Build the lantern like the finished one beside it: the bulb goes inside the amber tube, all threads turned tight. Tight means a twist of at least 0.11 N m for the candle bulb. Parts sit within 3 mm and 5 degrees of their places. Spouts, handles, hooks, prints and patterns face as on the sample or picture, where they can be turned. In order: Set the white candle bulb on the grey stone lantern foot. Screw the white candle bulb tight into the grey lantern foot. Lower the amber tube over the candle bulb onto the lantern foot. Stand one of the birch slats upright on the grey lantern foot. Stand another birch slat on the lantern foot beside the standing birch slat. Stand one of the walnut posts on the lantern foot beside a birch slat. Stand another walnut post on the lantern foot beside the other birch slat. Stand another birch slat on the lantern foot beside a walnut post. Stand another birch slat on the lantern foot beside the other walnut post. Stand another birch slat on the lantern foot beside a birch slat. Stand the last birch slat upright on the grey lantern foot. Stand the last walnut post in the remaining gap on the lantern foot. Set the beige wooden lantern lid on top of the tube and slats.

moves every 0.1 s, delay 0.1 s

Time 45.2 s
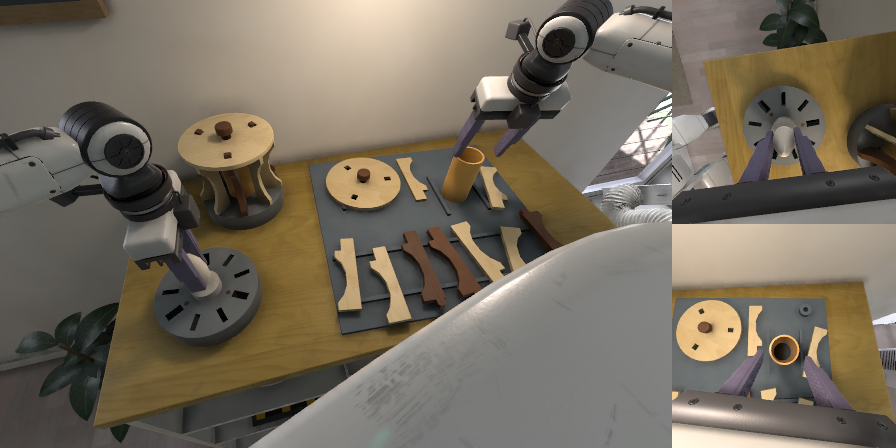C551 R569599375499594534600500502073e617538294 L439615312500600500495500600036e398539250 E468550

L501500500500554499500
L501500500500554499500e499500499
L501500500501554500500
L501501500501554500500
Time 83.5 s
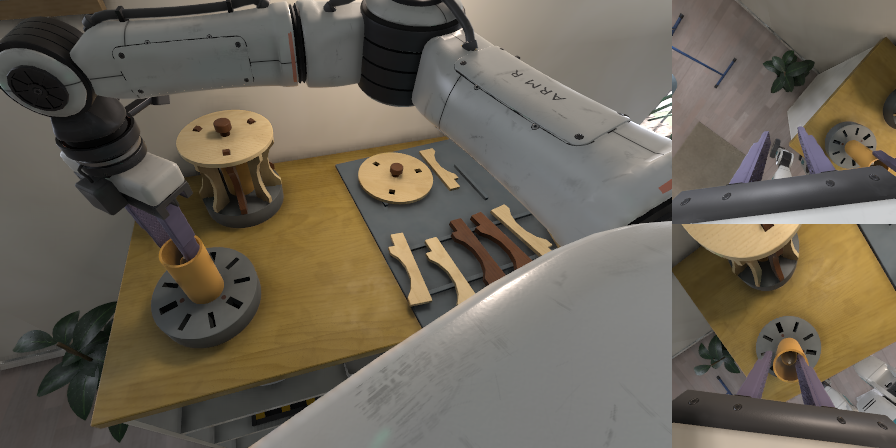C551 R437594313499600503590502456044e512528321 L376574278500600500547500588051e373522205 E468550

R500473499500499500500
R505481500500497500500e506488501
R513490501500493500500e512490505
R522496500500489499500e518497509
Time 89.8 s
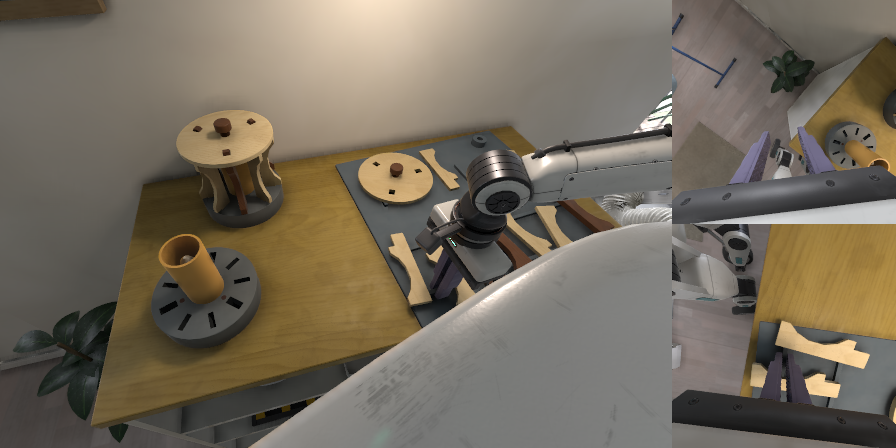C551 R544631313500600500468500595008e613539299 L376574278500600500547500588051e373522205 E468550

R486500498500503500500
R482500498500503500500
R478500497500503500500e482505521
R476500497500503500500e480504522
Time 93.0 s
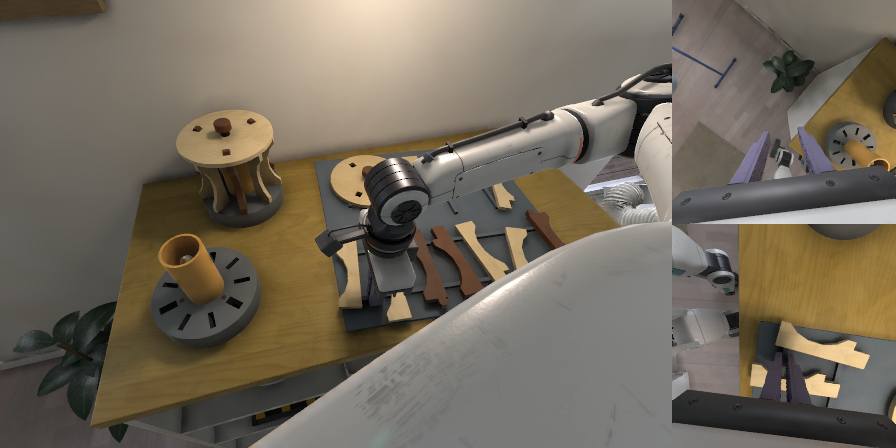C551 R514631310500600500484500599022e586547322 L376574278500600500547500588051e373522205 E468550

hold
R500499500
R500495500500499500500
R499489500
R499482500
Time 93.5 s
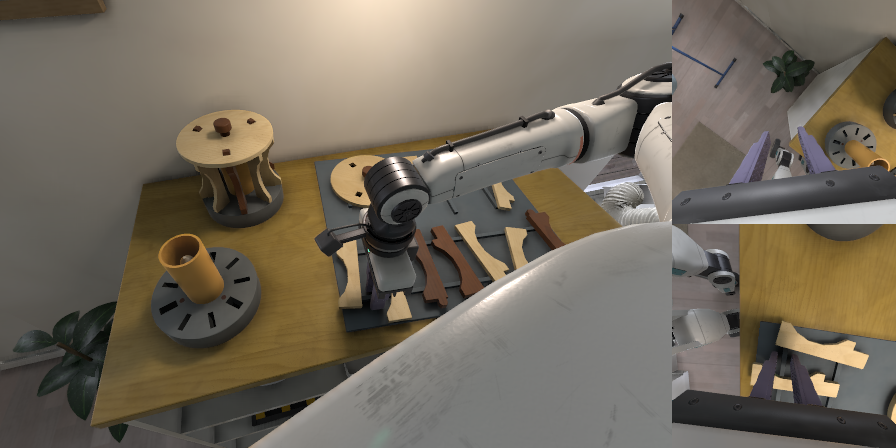C551 R514630310500600500483500599024e586546322 L376574278500600500547500588051e373522205 E468550

R500478499
R500481500500499500500
R499488501499497500500
R498494503500493500500
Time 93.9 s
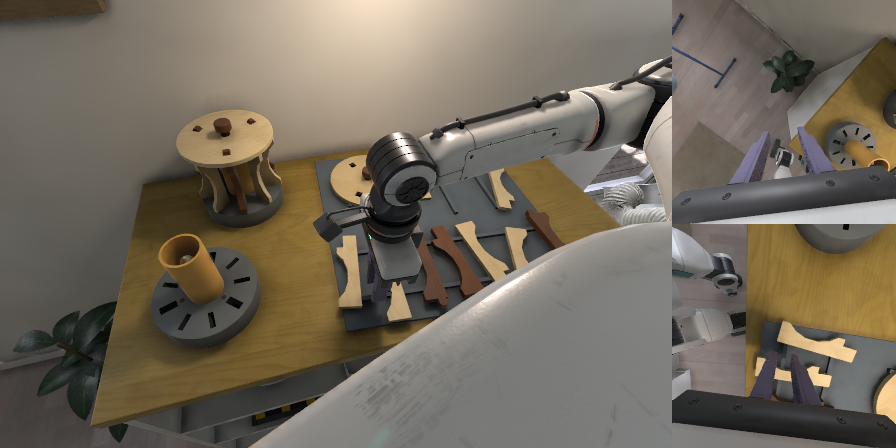C551 R514621310500600500481500598024e587543322 L376574278500600500547500588051e373522205 E468550

R498499503500489500513
R497501504500485500500
R496501504500482500500
R496501504500481500500
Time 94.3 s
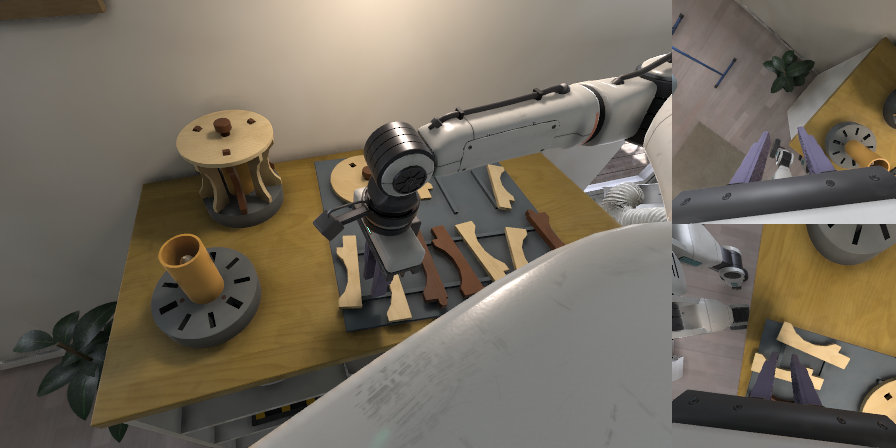C551 R513621311500600500463500593024e586543323 L376574278500600500547500588051e373522205 E468550

R496501505500482500500
R495501505500482500500
R495501505500481500500
R496501505500481500500e498497502
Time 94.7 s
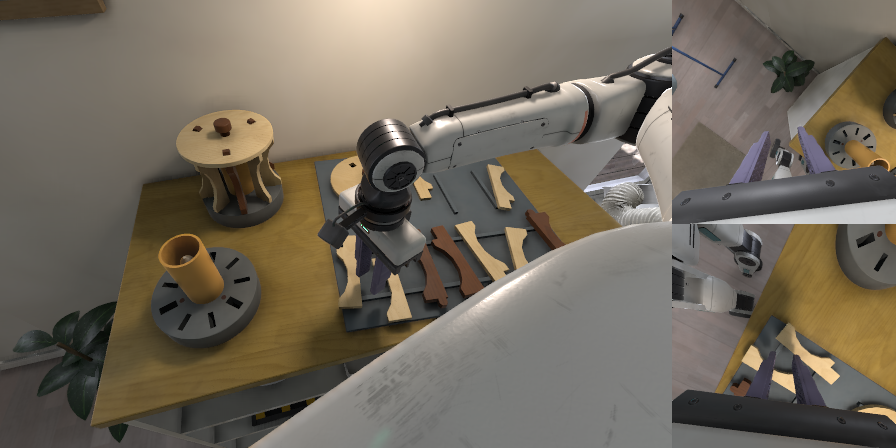C551 R511621313500600500438500579037e584543324 L376574278500600500547500588051e373522205 E468550

R496501505500481501500e497497501
R496501505500481500500e497499502
R496501505500481500500e496500502
R496501505500481500500e497498502
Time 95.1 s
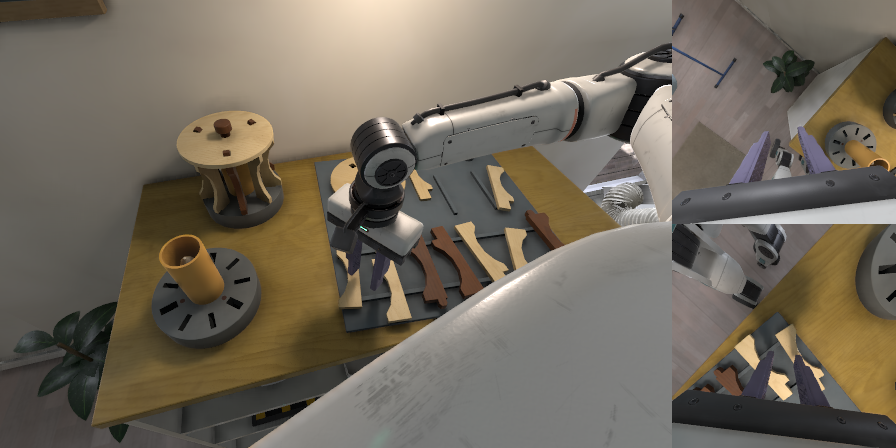C551 R509622315500600500418500557037e582543325 L376575278500600500547500588051e373522205 E468550

R496501504500482500500
R496501504500482500500
R496501505500481500500
R496501505500481500500
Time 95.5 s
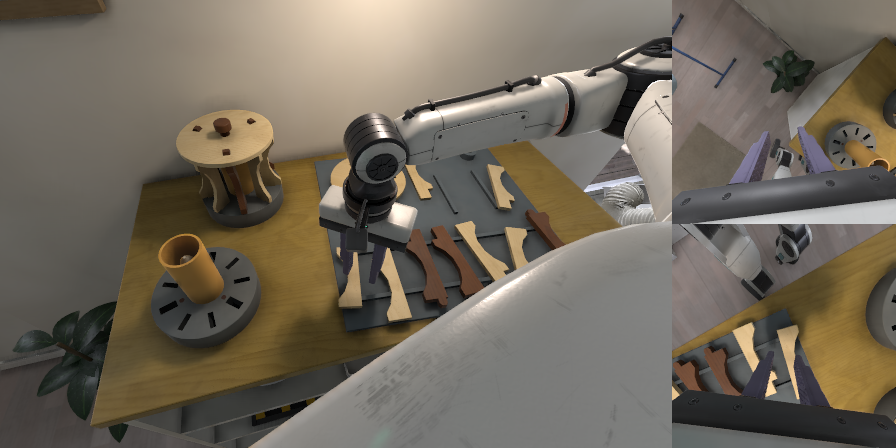C551 R507622317500600500405500531037e581542325 L376574278500600500547500588051e373522205 E468550

R496500505500482501500
R496500505500484501500
R497501504501486500500
R498501502501490500500
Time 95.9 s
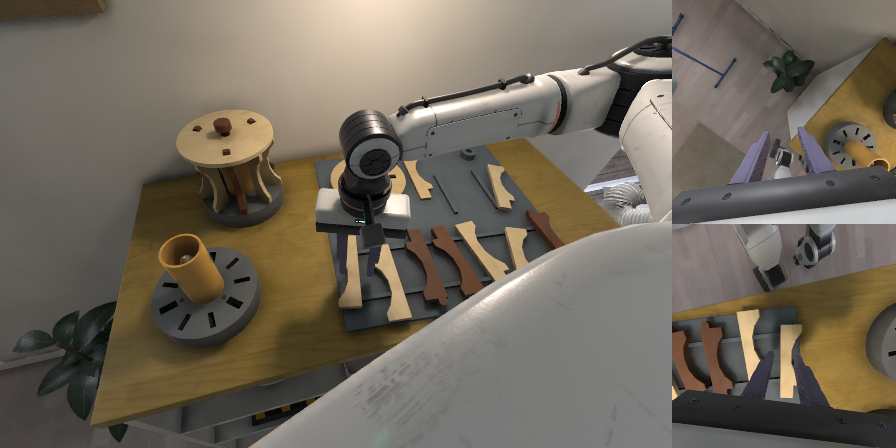C551 R506622320500600500400500505037e579542326 L376574278500600500547500588051e373522205 E468550

R499500501500494500500
R499500501
hold
hold
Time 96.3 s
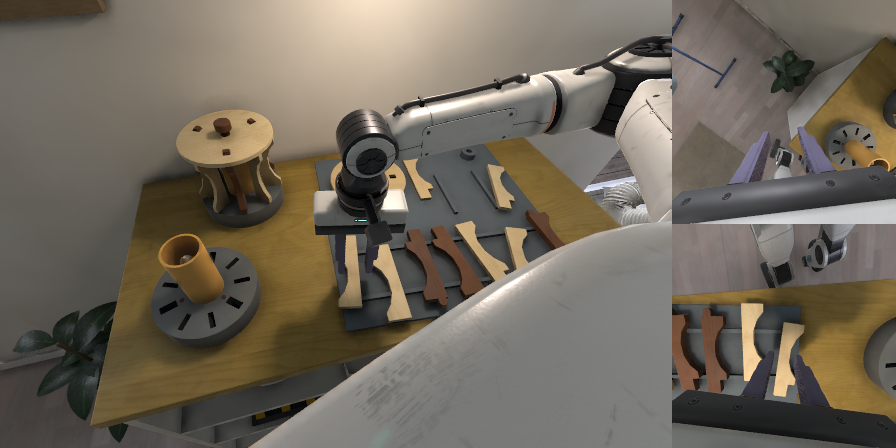C551 R505622320500600500400500497037e579542326 L376574278500600500547500588051e373522205 E468550

hold
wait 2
R500502500
R500505499
R500506499
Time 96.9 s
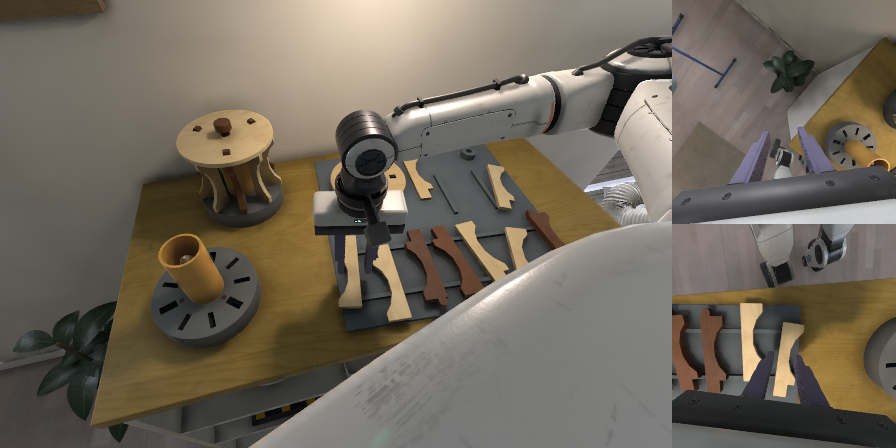C551 R505623320500600500400500498037e579543326 L376574278500600500547500588051e373522205 E468550

R500505500
R500505500
R500505499
R500505499
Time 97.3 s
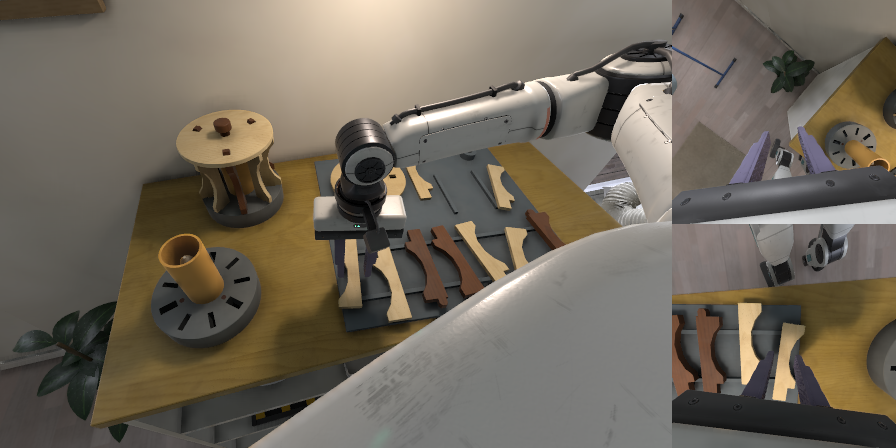C551 R505626320500600500400500498037e578544326 L376574278500600500547500588051e373522205 E468550

R500505500
R500505501
R500505500
R500505500
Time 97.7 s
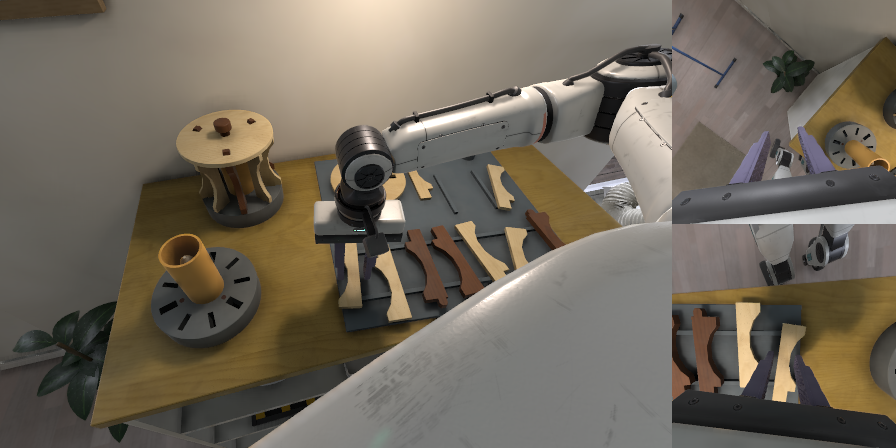C551 R505628320500600500400500498037e578545326 L376574278500600500547500588051e373522205 E468550

R500504500
R500503500
R500501500
hold
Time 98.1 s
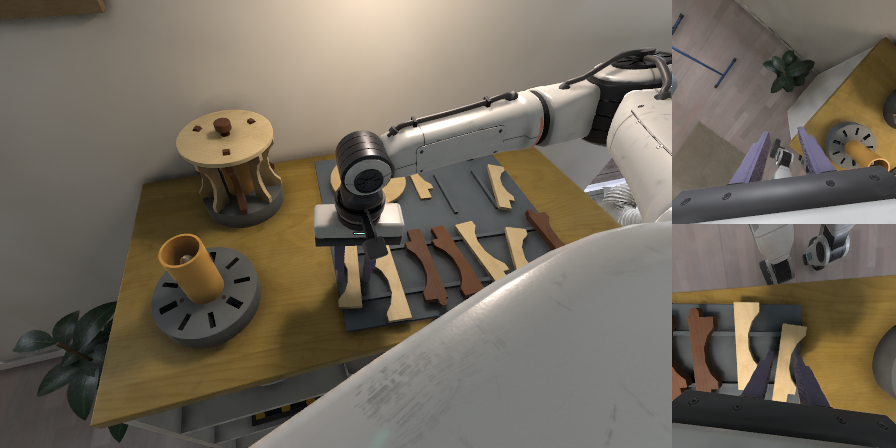C551 R505629320500600500400500498037e578545326 L376574278500600500547500588051e373522205 E468550

hold
R500500500500500500463
hold
hold
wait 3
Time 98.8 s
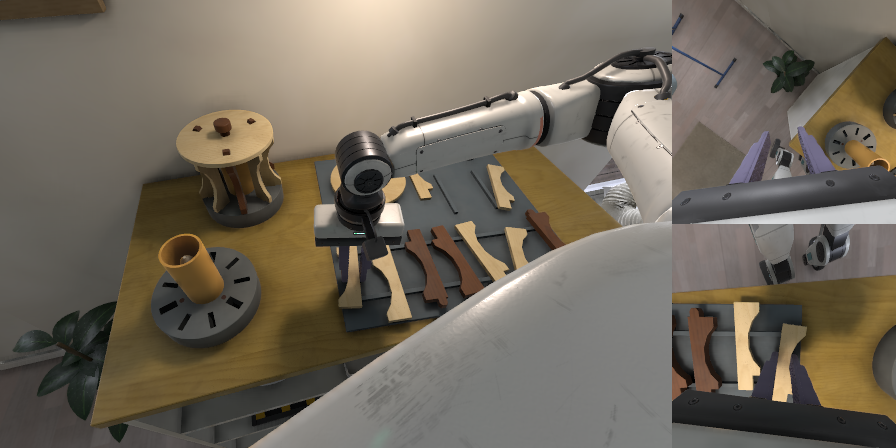C551 R505629320500600500400500498021e578545326 L376574278500600500547500588051e373522205 E468550

R500499500 L500500500500500500473
R500494500 L501500501
R500488500 L505500502501500499500
R498480500499501500500 L514499506504500498500
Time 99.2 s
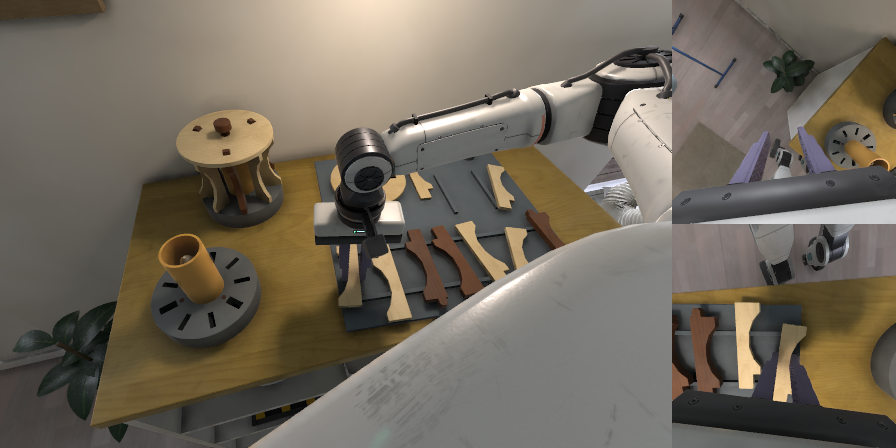C551 R505627320500600500400500498020e578544326 L377574278501600500547500588042e373522205 E468550

R494475501497502501500e500489501 L523499510506500497500
R488477501494504502500e498490502 L533499515509500496500
R481480502492506504500e493493503 L542499520511500494500
R475480502489508505500 L547498522512500493500
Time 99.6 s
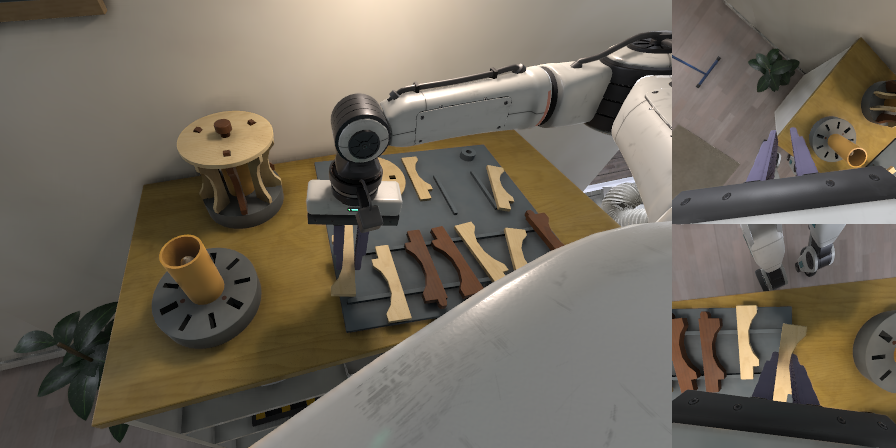C551 R500617320496600492400497504020e577541327 L391574285507599513546485587024e373524204 E468550

R471478502487509506500 L548497522512500493500
R470476502486509506500 L549496522513500493500e500502502
R470476503486510505500 L549497522513500493500e500502503
R470476503486510504500 L548497522513500493500e500505505
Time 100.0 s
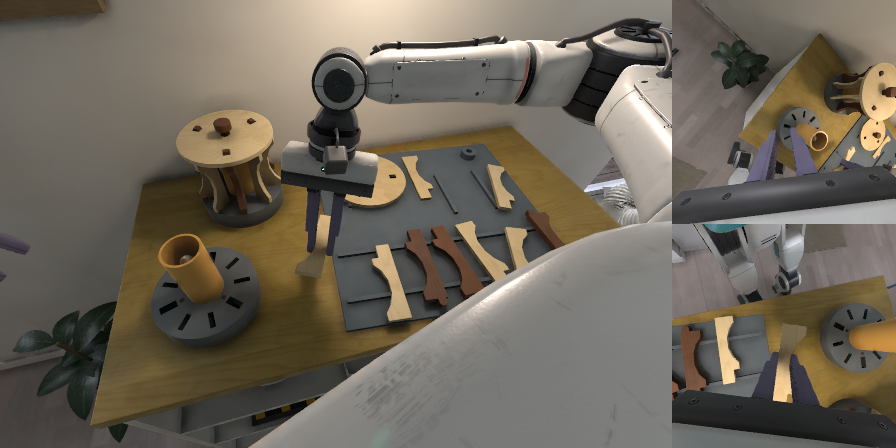C551 R487606321486595473402491519020e571540329 L412573294516593532544465583024e373525206 E468550

R470477503485509504500 L548497522513500492500e501506508
R470476503485509504500 L549497522513501492500e502505511
R470476503485509503500 L548496522513501493500
R470476503485509503500 L547496521513500493500
